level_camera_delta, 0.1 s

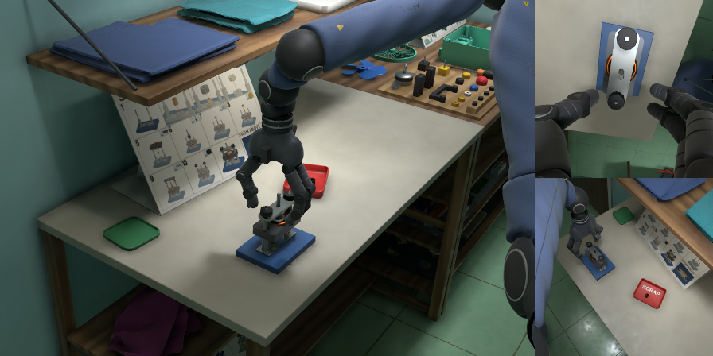R 36 769 1205, 0 100 0, 88 0 -47, 71, tips 0 -47 176, 15 46 178, -15 47 178. Base. Camera 904, 2 50 86, 100 -3 0

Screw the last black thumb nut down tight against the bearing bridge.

R503500499500481500501t500499500i500500500m500500500 B500500500
